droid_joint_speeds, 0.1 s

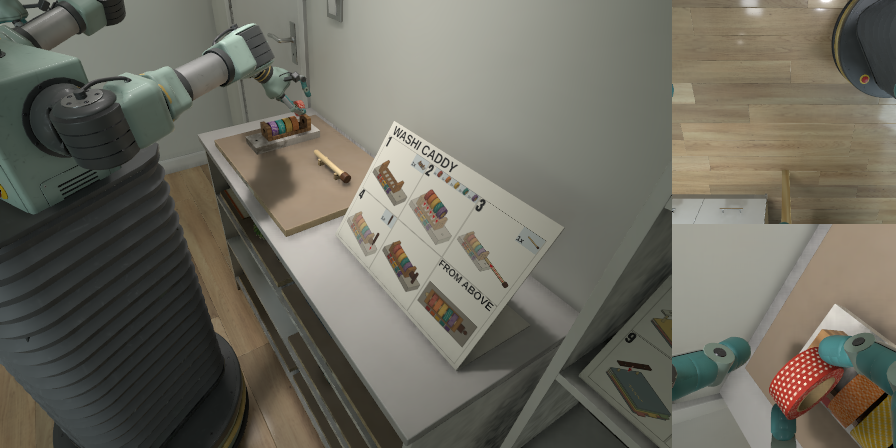R joints 96 4 -118 59 -141 80 74, 748 -107 135, 62 -34 -71, -62 34 -70, 51, tips 0 -33 146, 29 17 147, -29 16 147. L joints 101 -5 62 120 12 138 95, 287 447 316, 0 0 -100, 0 -100 0, 142, tips 0 82 147, 71 -41 147, -71 -41 147. Torso joints 346. Base. Camera -273 -816 650, 67 38 -63, 49 -87 0

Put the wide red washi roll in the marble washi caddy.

[-0.14, -0.04, 0.02, -0.17, 0.02, -0.12, -0.09, 0.75, 0.000, 0.000, 0.000, 0.000, 0.000, 0.000, 0.000, 0.000, 0.000, 0.00, 0.00, 0.00, 0.00, 0.00, 0.00, 0.00, 0.00, 0.000, 0.000, 0.000, 0.000, 0.000, 0.000, 0.000, 0.000, 0.000, 0.000, 0.000, 0.000, 0.00]
